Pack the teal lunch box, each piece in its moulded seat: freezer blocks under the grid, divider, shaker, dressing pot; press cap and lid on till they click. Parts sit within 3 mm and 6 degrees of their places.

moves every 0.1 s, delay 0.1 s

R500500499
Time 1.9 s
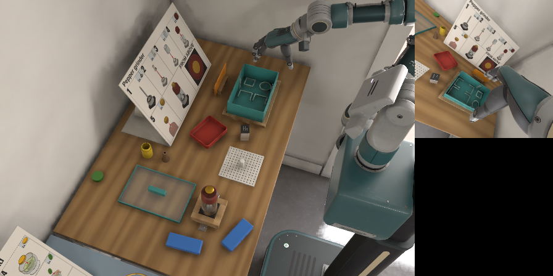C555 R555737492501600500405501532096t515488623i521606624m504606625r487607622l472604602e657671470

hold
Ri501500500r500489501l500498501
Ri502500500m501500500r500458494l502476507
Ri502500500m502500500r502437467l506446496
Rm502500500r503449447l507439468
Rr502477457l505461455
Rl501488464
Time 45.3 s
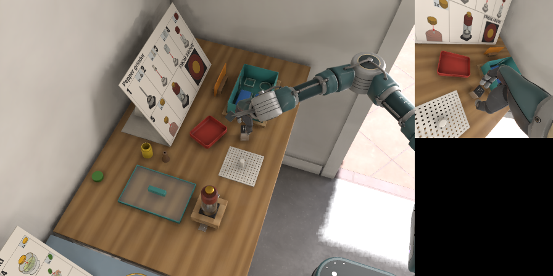C555 R532774449502600497460504592035t515521625i524570626m506572625r490540566l478539560e617720463

R498510451502480502500m500499500
R500508463501485501500t500504499i500497499m500498499r500500499l501500499
R500505477501491501500t500502500i500499500m500499500r499500500e496500498
Rt500503500i500498500m500498500
Rt501506499i500497500m500497500r500500498l500501498
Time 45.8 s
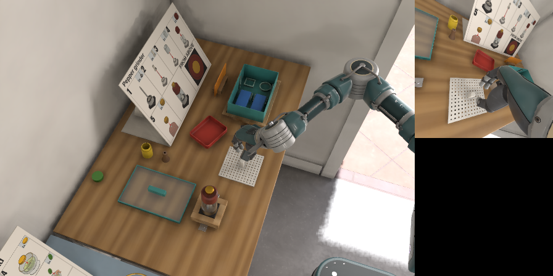C555 R532778430500600500437500577027t515526624i524567625m506568625r490540566l479539559e613722461

Rt500499500i500501500m500501500r501500500l500501500
Rt500498500m500501500r500500501l500500501
hold
R501499498500499500500
hold
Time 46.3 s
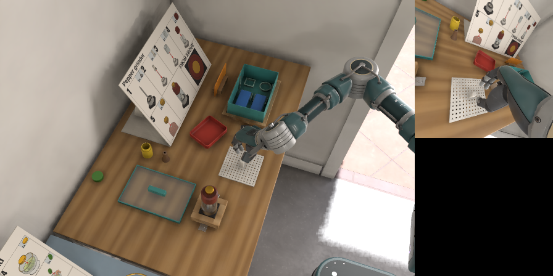C555 R531778431500600500437500577028t515526624i524568625m506568625r490540566l479539560e614722461

R501499499500500500500
hold
R500500499
R500504499
R499512499
R498519499
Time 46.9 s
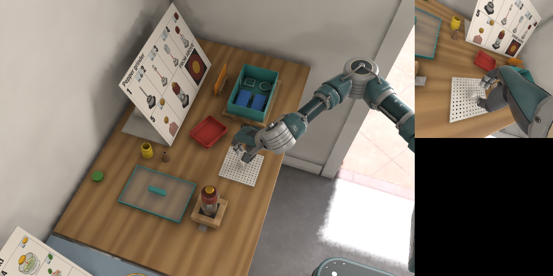C555 R531781430500600500436500577028t515525624i524568625m506568625r490540566l478539560e614723461

R499521499500501501500
R500519499t500501500
R501516499t500506499i500497499m500498499r500500499l500500499
R500511499t500502500i500498500m500498500r501500500
R500505499t500503500
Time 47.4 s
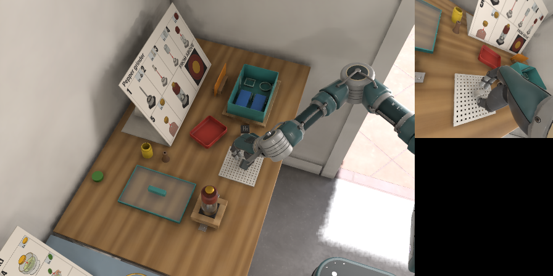C555 R531789431499600500437500578023t515529624i524566625m506567625r490540566l478539559e613727461

Rt501508498i499496499m500496499r500501498l501500498
Rt500499500i500499500m501500500r499500500l501500500
Rt500503499i500498499m500498499r499500499
Rt500507498i500496499m500496499r500500497l500501498
Rt501514496i499493498m499493498r500500497l501500497
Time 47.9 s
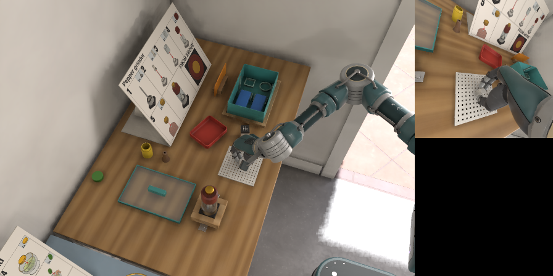C555 R531789431499600500437500578015t516533623i523563624m506564624r490540564l479539558e613728461

Rt499499501i500499501m500498501r500500502l500500501
Rt500493503i500504502m500503502
Rt500499500i500501500m500501500r500500502l500500502
Rt501510497i500495498m500495498r500500497l500501498
Rt501516495i499491497m500491497r500500497l501500497
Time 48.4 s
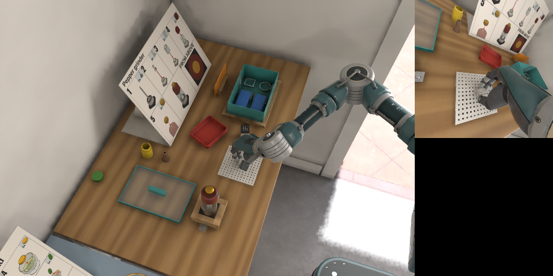C555 R531789431499600500437500578012t515535623i523562624m506561624r490540565l479539558e613727461

Rt500495502i500503501m500501501r500500501l500500501
Rt500499501i500501501m500501501r500500502
Rt501506498i500498499m500498499r500501499l501500500
Rt501512496i499493498m500494498r500500498l501500498
Rt500508498i499495499m500496499r500500498
Rt499500500i500499500m500501500r500500501l500500501
Rt499493501i500503501m500505501r500500502
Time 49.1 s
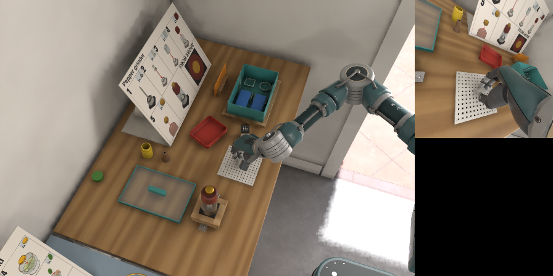C555 R531789431499600500437500578009t515537623i523562625m506560624r490540563l479539557e613728461

Rt499492501m500506501
Rt500492501i500503500m500505501r500500502l500500502
Rt500496501
Rm500501500
Rm500499500
Rt500501500m500499500
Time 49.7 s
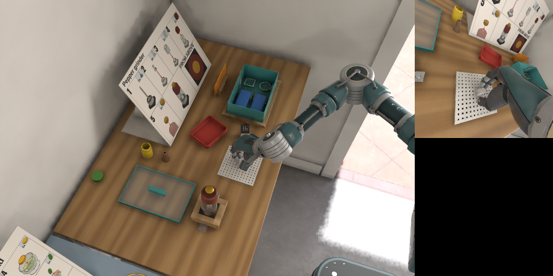C555 R531789431499600500437500578022t515528625i523566625m506565625r490540566l479539560e613727461

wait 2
R500499500
R499499501500501500500
hold
R499499499
Rt500502500m500499500
Rt500506500i500496500m500495500
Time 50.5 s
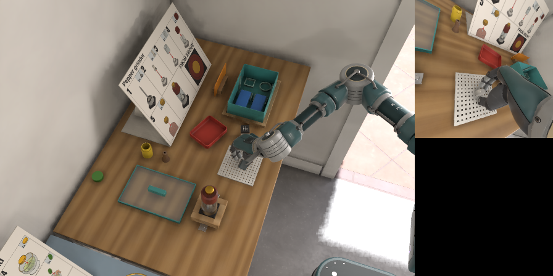C555 R530789431500600500438500578022t515529625i523566625m506565625r490540566l479539560e613728460

hold
Rt500506500i500496500m500495500
Rt500506500i500496500m500495500
Rt500501500i500496501m500495500
Ri500496500m500500499
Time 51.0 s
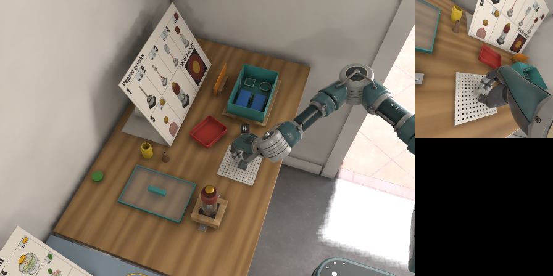C555 R530789431499600500438500578010t515535625i524561625m506559626r490540566l479539560e613727460

Rt501507498i500499499m500497498
Rt501515495i499497498m500495497r500500498l500500498
Rt502519494i499495498m500492497r500500497l501500497
Rt501514495m499493497
Rr500500497l501501497
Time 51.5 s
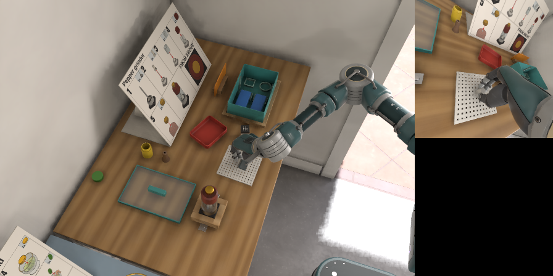C555 R530789431500600500438500578008t515537624i524560625m507559625r490540564l479539558e613728460

Rt500513496r500500497
Rl500500498
Rm500494498r500500497l500500498
hold
R501491499r500501497l500501498
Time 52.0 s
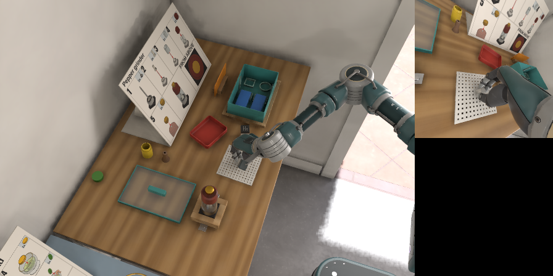C555 R530789431499600500438500578007t515537625i524560625m506558625r490540560l479540554e613728460

R501480500
R500467506r500501498l500501498
R499459513
R499454523500499500500e512478508
R499455533i498493497r499501499l500501499
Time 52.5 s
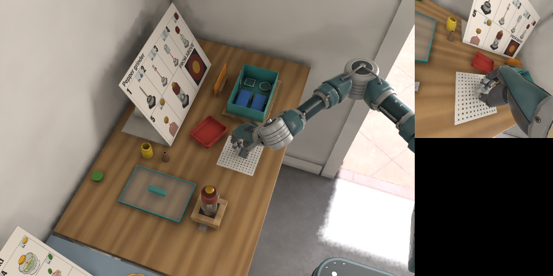C555 R530773436499600500437500578007t515537625i524560626m506559626r490541557l478541552e616721463

R503464544501499500500
R507478551
R511492556501499499500
R513499557501499500500r500501499e532499511
R515504557e530500509
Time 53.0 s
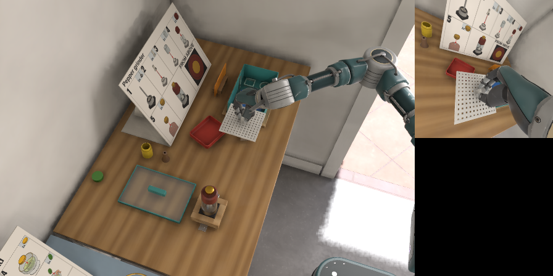C555 R533763463500600501436500577007t515537625i523560625m506558626r490542556l478542551e629717468

R516505557501499500500t501514495i499492498m500493497e527501507
R515506556t501516494i499491497m500492496e522503505
R513505553t501517494m500491496e518501504
R511504542501499501500
R509502531i498491497
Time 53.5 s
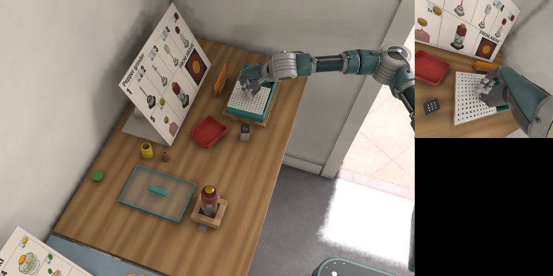C555 R540767491501600501435500576007t515537624i524560625m506558625r490543556l478542551e640717471

R505500516
R503500506t500514495i498493497m500493497
R501499499500500500500t500512496i499493498m500494498
hold
hold
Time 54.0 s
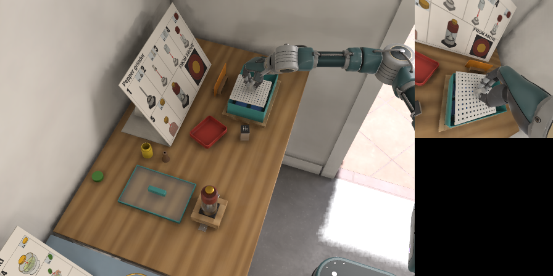C555 R541767495500600501434499575007t515537625i524560625m506559626r490543556l478542551e641717471

R500499499m500493497
hold
hold
hold
R502503498501502501500
R503508498502503501500
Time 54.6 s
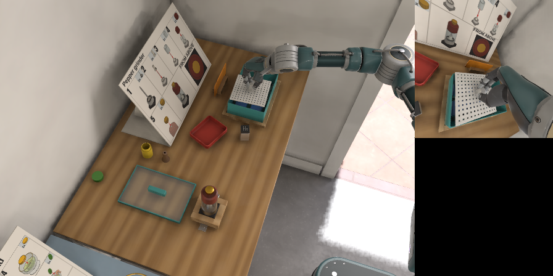C555 R541767495500600502435499576007t515537625i524560625m506559626r490543556l478542551e641718471

R503513498503503501500
R502517499503503501500
R502522499
R501526499
R500523499
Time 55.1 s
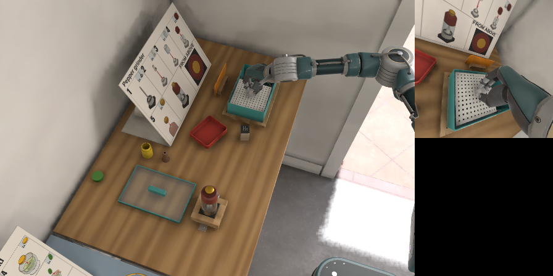C555 R542777495499600505438495578007t515537625i524560625m506559626r490543556l478542551e641721471

R501518499
R501513499500500501500
R501509498
hold
R501501498t501513496i498492497
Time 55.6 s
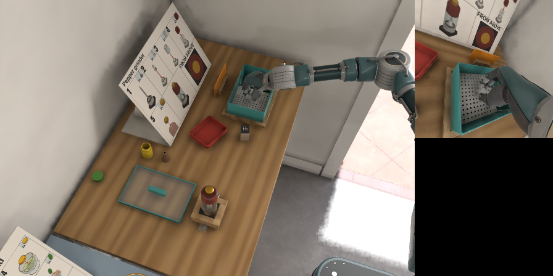C555 R542784495498600505438495578007t515537624i524559625m506558625r490543556l478542551e641723471

Rt502514495m499492496
Rt502516494i497491496m499491496
Rt502517494
R501501499
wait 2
R500501500t501508497i499495498m500496498
R500500500t500499500i500499500m500499500
Ri500501500m500501500
Rt500499500i500502500m500502500
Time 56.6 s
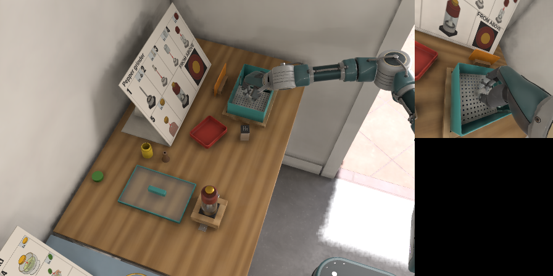C555 R541784495498600505438495578010t514535625i523561625m506559625r490543556l478542551e641723471

Rt500499500i500503500m500503500
Rt500498500i500503500m500503500
Rt500497500i500504500m500504500
Rt500496500i500502500r500500501l500500501
Rt501497500i500500501r500499504l501498503
Ri500498501r500497505l501498506
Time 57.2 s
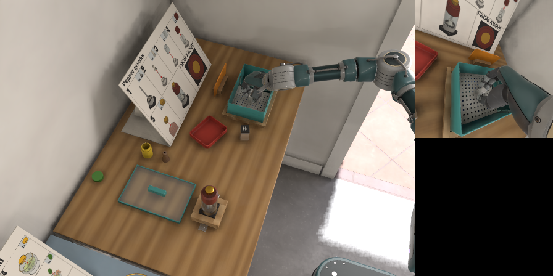C555 R542784495498600505438495578019t514531625i523565625m506564625r490543556l478542551e641723471

Ri500498500m501500500r500498506l500499503
Rr500500504l501498503
Rr500500504l501498503
Rr500500502
R500497499t500497500i500503500m500502500r500500502l500500502
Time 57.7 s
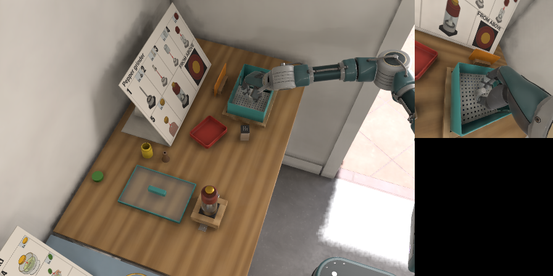C555 R542784495498600505438495578018t515530625i523563625m507564625r490540564l479539558e641723471

R500487499t500492500i500508500m500508500r500500502
R501476499t500489500i500511500m500510500l500501501
R503467499t500492500e503489501
R508464502e506486502
R522470511e520488503
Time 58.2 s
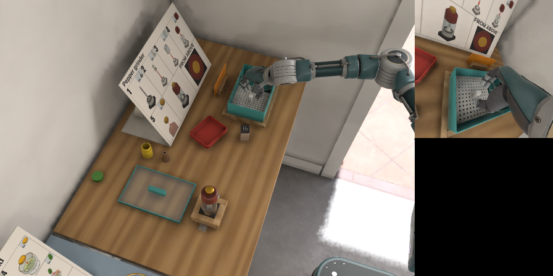C555 R542774496498600505438495578039t515520625i523574625m507574625r490540566l479539559e643719471

R539480520e535495503
R551489528499501500500
R555495530
R556499530499501499500
R557499530
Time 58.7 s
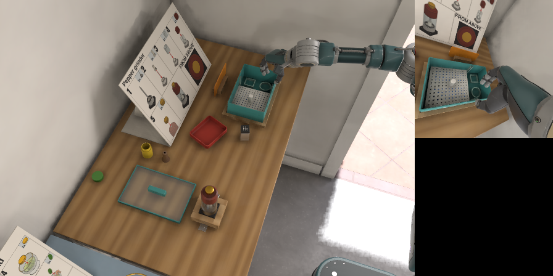C555 R564767508498600504439496579040t515520625i523575625m507574625r490540566l479539559e665717471

R557498530
R557498530500501500500
R555498529
R551499527499501500500
R540499521
